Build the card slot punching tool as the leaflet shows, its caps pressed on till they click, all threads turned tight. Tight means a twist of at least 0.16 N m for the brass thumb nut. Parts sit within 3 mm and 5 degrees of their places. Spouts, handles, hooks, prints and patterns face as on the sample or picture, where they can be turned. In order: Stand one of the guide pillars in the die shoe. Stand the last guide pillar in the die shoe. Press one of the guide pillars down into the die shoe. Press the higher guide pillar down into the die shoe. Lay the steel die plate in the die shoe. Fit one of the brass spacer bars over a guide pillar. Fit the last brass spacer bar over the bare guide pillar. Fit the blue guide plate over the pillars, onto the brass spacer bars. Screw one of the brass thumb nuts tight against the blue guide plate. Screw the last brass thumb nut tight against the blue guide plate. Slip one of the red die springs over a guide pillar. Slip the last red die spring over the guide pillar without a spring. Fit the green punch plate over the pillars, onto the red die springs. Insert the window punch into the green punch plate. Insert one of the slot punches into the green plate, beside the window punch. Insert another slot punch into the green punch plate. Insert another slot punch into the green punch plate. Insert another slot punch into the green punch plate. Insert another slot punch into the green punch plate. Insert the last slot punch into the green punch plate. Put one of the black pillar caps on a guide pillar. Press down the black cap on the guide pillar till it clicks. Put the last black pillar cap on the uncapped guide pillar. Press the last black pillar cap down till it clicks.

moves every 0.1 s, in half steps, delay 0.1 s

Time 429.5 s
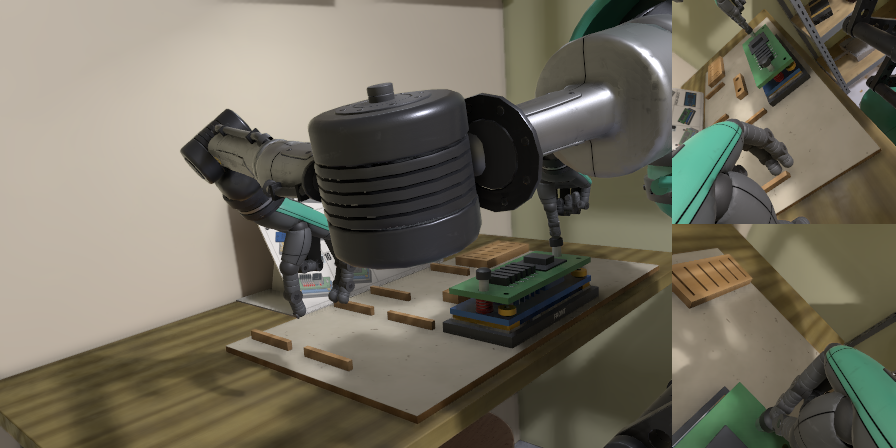C511 R590562523498600503553499585000t511542623i517548625m506543567r490540560l479539554e650492536 L490557436500600500428500431048t515485624i523422625m507422626r490460566l479461559e508512348

Ri503484493r500501500l500501500
Rt505516494i503484493m500500501r500501501 L500498500
Rt504511496i502491496l500500501
Rt503507498i501495498m500500502r500500502l501499502
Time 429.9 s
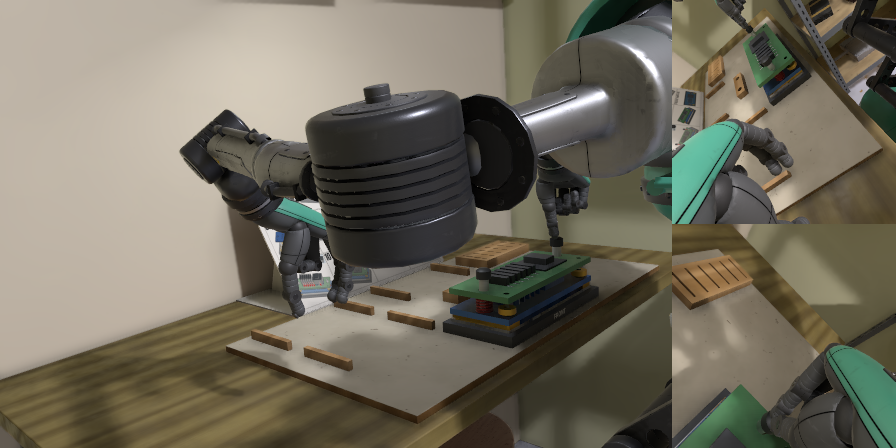C511 R590562524498600503553499585000t512541624i517549625m506544567r490541559l478541554e649492536 L489557436500600500428500431048t515485624i523422625m507422626r490460566l479461559e508512348

R500500500t503509498i501493498m500500502r500499502
R500494500t503511497i501491497m500500502
R500490500t503512496i502489496l500500501
R500490500t502506499i500496499m500500501r500500501
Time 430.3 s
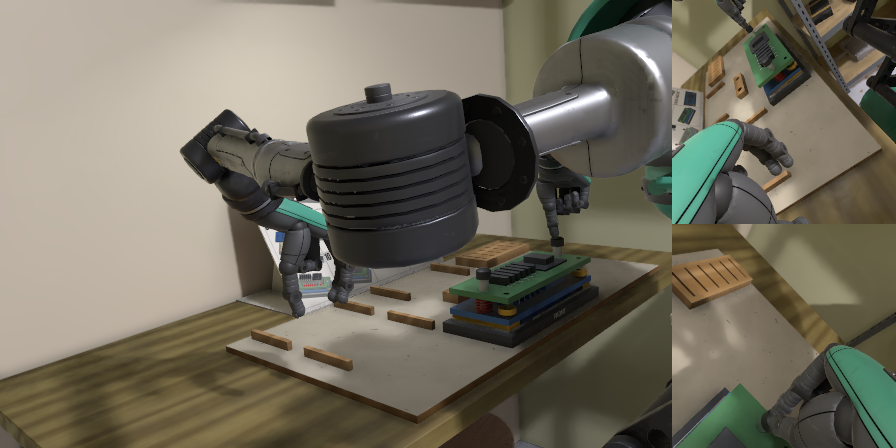C511 R590562524498600503553499585000t513541624i517550625m506544569r490541562l479540556e650492536 L490557436500600500428500431048t515485624i523422625m507422626r490460566l479461559e508512348

Ri500496499m500500502r500500502l500500502
Rt502507498
Rm500500501r499500500l500500501
Rt502505499i501496499m500500499l500500499
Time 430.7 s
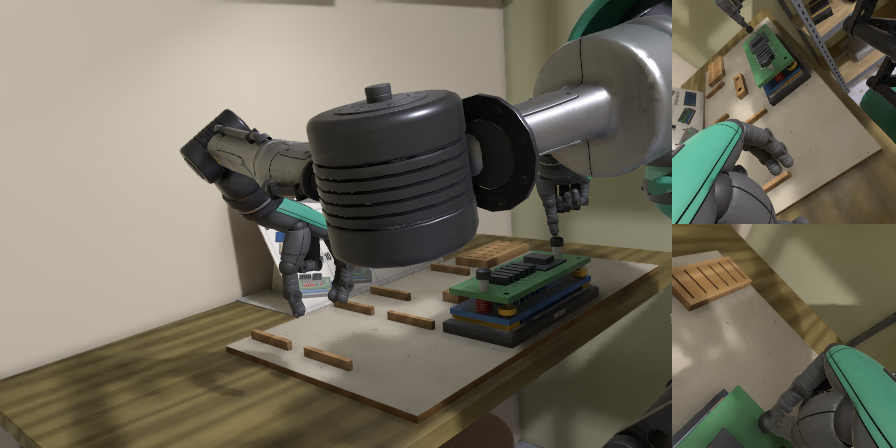C511 R590561524498600503553499585000t513541625i517551626m506544571r490540563l479540557e650491536 L490557436500600500428500431048t515485624i523422625m507422626r490460566l479461559e508512348

Rt502504498r500500499
R500486500m500500498r500500499
R500470500m500500499e507474498
R502446501m500500499r500501499l501500499e507452490 Le501500498
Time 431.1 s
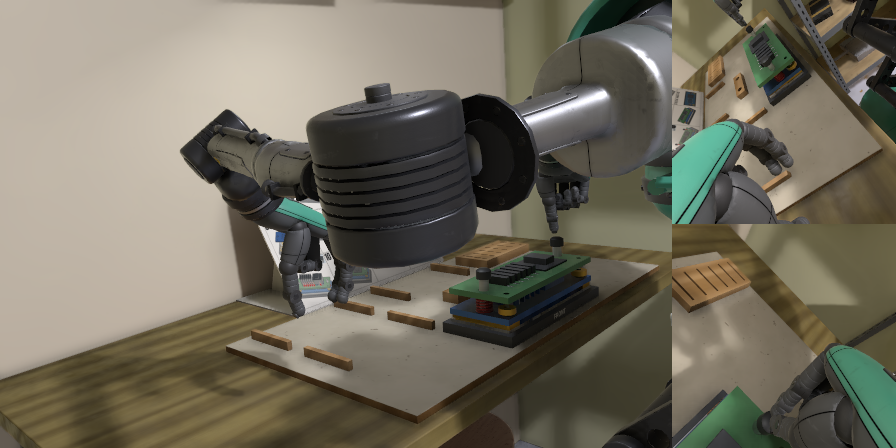C511 R590559524498600503553499585000t513541624i517551626m506544570r490540562l478540556e650491536 L490557436500600500428500431048t515485624i523422625m507422626r490460566l479461559e508512348

R500426500m500500499r500501499e511436486
R500430500e512440484
R500448500r500500499l500501499e505452484
R500472500e503470490
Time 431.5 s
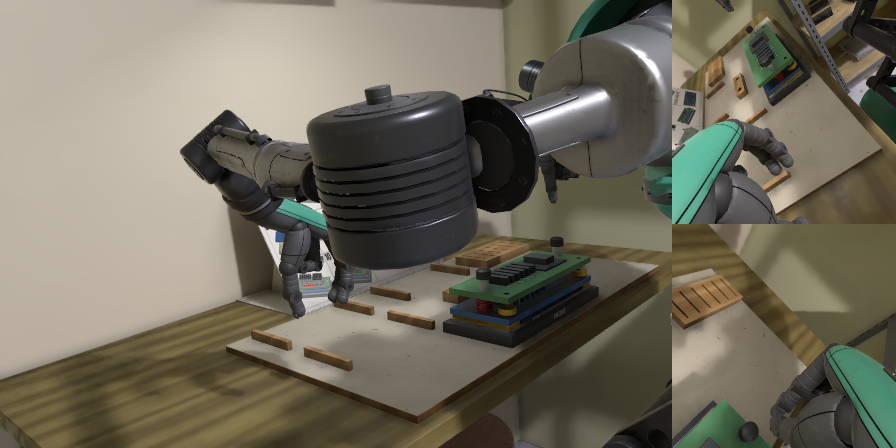C511 R590545524498600503553499585000t513541624i517551626m506544569r490541561l479540556e652479533 L490557436500600500428500431048t515485624i523422625m507422626r490460566l479461559e508512348

R500490500e501486496
Ri501497499
hold
Rt502504499
R499498502t501499499i500503500r500500501l500500501
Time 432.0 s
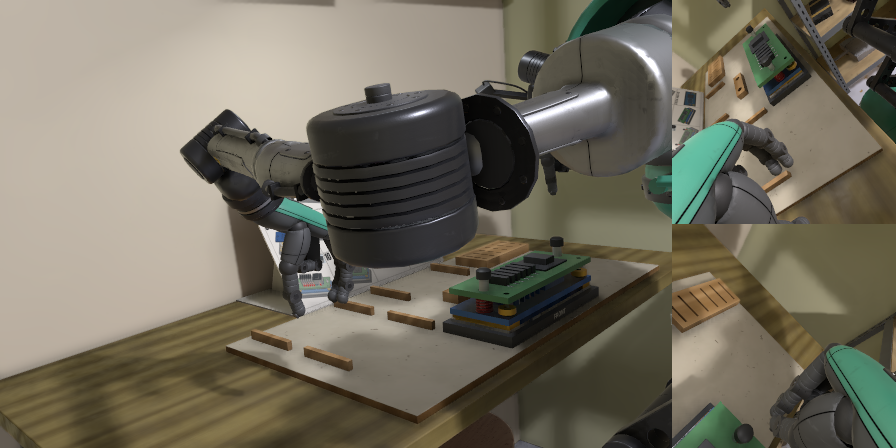C511 R590543524498600502553499585000t513540624i518550625m506544569r490541561l479540555e653475532 L490557436500600500428500431048t515485624i523422625m507422626r490460566l479461559e508512348

R498498503t501486501i498517503m500500503r500500502l500499502
R495498506t501475500i498529502m500500505r500501503l500498503
R494498511t501475500i498526500m500500505r500500503l501499503
R492496514i499519497
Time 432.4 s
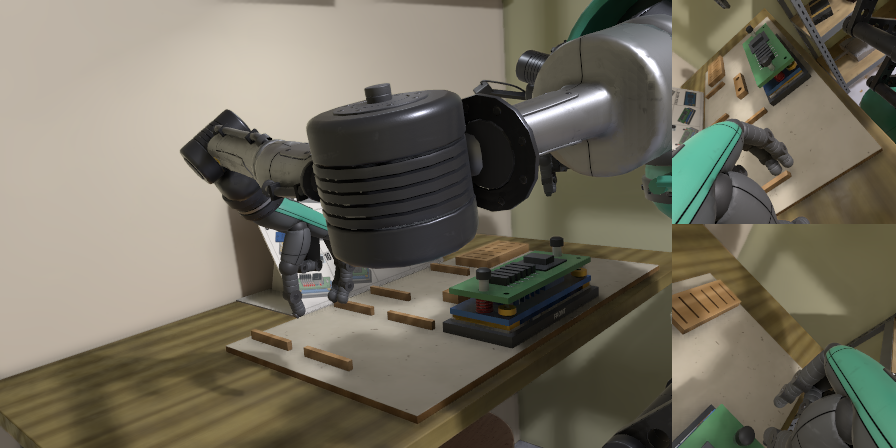C511 R589543525498600502553499585019t514523625i516569628m506544572r490541563l478539557e652475532 L490557436500600500428500431048t515485624i523422625m507422626r490460566l479461559e508512348

R490496517i499509498l500500502
R487494518t500498500r500499501l500500501
R486494522
R486494522t500501500i500499500r500499501
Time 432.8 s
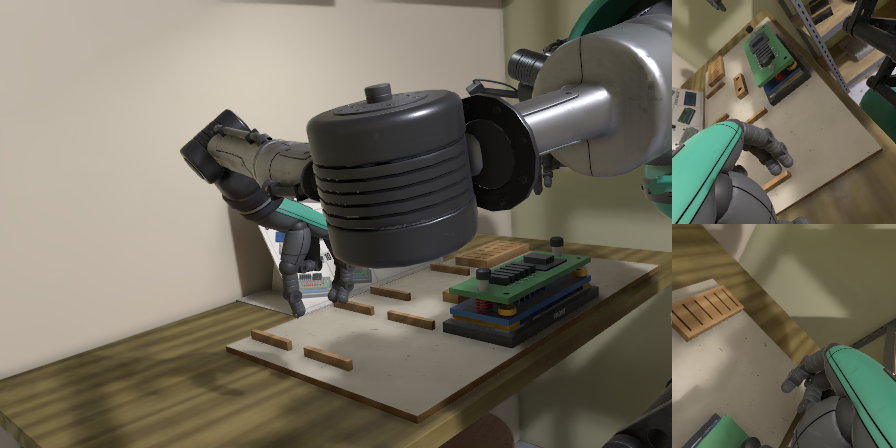C511 R586541529498600502553499585036t515512624i515582626m506544574r490540565l479539559e652475532 L490557436500600500428500431048t515485624i523422625m507422626r490460566l479461559e508512348

R486494522
R488494519
R490496517t500501500
R489496514
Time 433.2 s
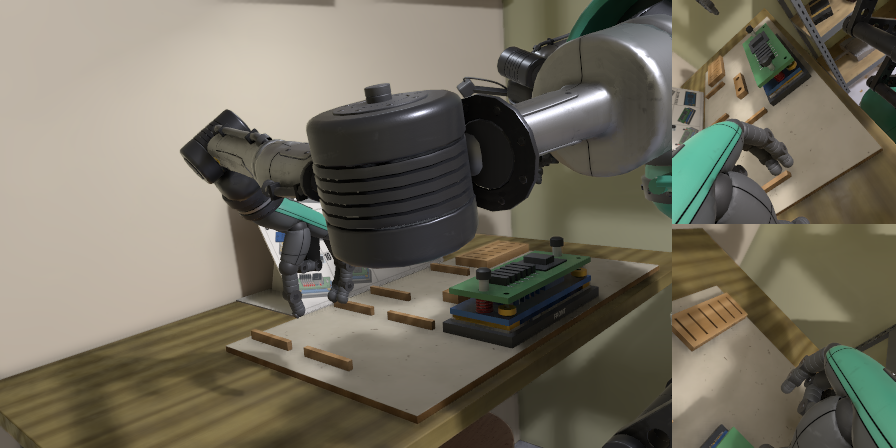C511 R584540534498600502553499585034t515513624i515581626m506544574r490540566l479539559e651476532 L490557436500600500428500431048t515485624i523422625m507422626r490460566l479461559e508512348

R492496511
R494498508
R496498505
hold
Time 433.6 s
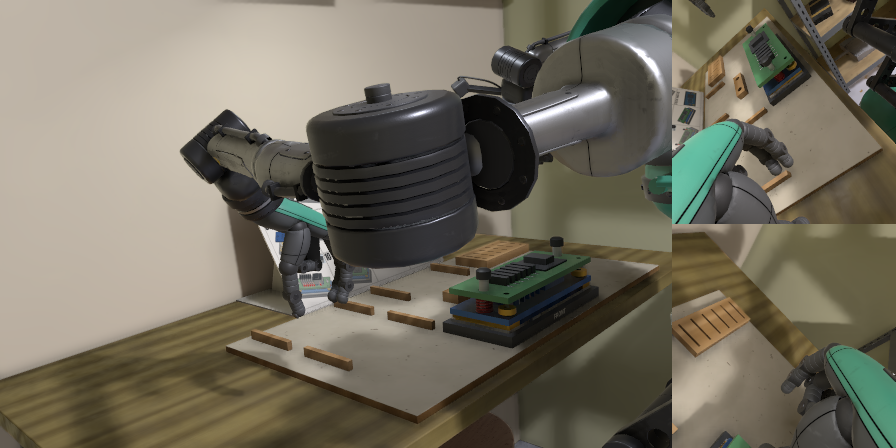C511 R582540535498600502553499585034t515513624i515581626m506544574r490540566l479539559e650476532 L490557436500600500428500431048t515485624i523422625m507422626r490460566l479461559e508512348

hold
R500500500
hold
hold
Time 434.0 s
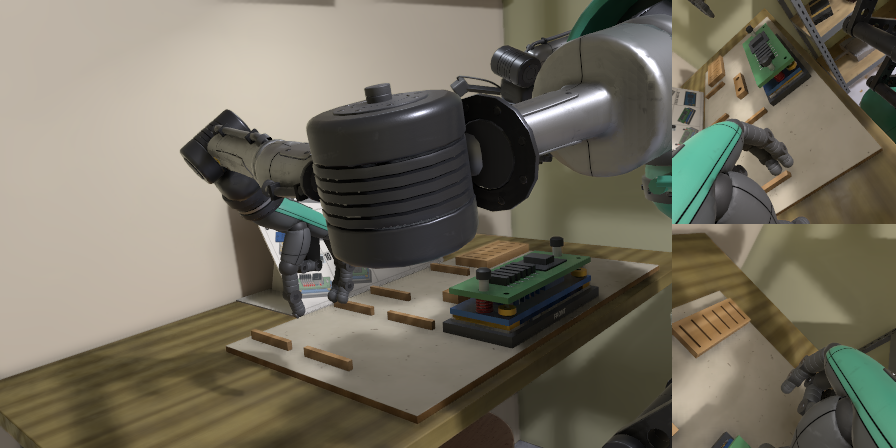C511 R582540536498600503553499585034t515513624i515581626m506544574r490540566l479539559e650476532 L490557436500600500428500431048t515485624i523422625m507422626r490460566l479461559e508512348

hold
hold
hold
hold
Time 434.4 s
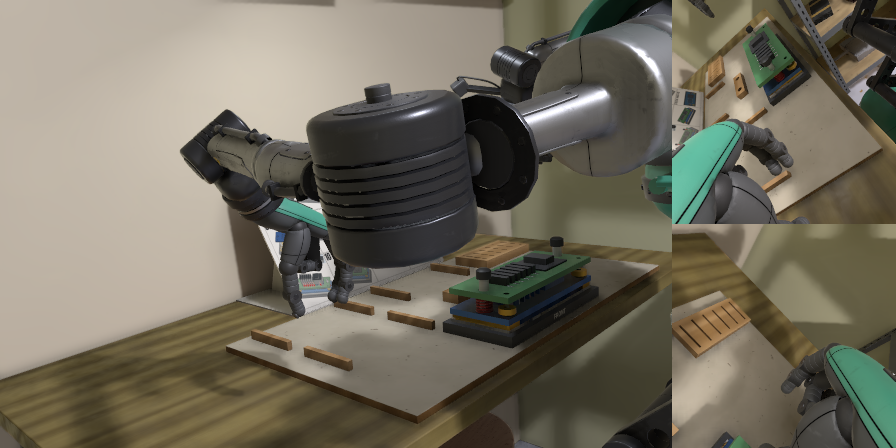C511 R582540536498600503553499585034t515513624i515581626m506544574r490540566l479539559e650476532 L490557436500600500428500431048t515485624i523422625m507422626r490460566l479461559e508512348

done
